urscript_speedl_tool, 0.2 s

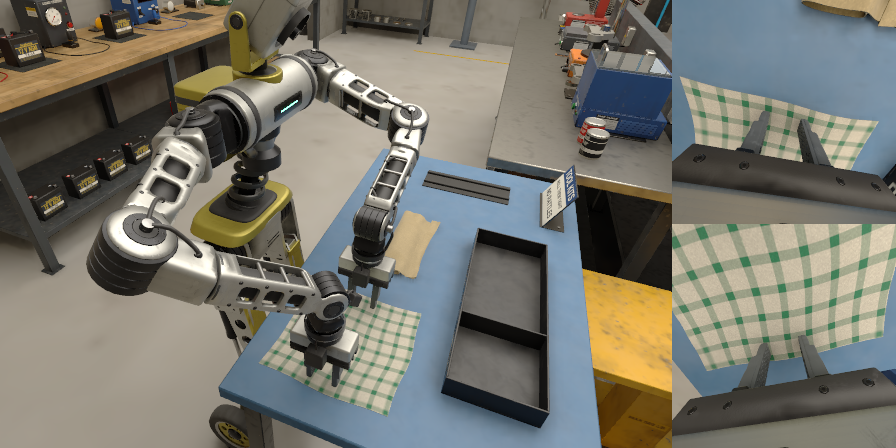R 4 701 473, 0 100 0, 92 0 -39, 40. L 88 701 667, 0 100 0, 92 0 -39, 40. Base. Camera 719, 2 60 80, 100 -4 0

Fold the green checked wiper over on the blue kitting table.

speedl(in_tool([0.000, 0.001, 0.021, 0.01, -0.01, 0.00]), a=5) # right
rq_move(185) # right
speedl(in_tool([0.000, 0.001, 0.025, 0.00, 0.00, 0.00]), a=5) # left
rq_move(185) # left
set_base([0.000, 0.000, 0.00])
